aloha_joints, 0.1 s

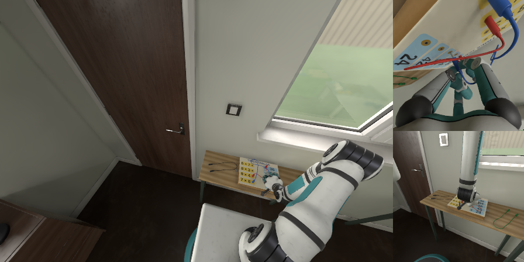R joints 36 64 120 -35 -53 -3, 531 -197 89, 76 2 -65, 64 2 76, 35, tips 0 28 100, 12 -3 145, 15 20 147, -14 19 147, -11 -2 145. Torso joints 871. Base. Camera 19 205 1017, 65 17 -74, 25 -97 0
[0.626, 1.118, 2.098, -0.616, -0.931, -0.059, 0.22, 0.000, 0.028, 0.100, 0.012, -0.003, 0.145, 0.015, 0.020, 0.147, -0.014, 0.019, 0.147, -0.011, -0.002, 0.145, 0.871, 0.000, 0.000, 0.000]

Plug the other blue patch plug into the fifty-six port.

[0.626, 1.126, 2.093, -0.614, -0.934, -0.062, 0.22, 0.000, 0.028, 0.100, -0.001, -0.001, 0.137, 0.015, 0.020, 0.146, -0.014, 0.019, 0.147, 0.002, 0.000, 0.138, 0.871, 0.000, 0.000, 0.000]
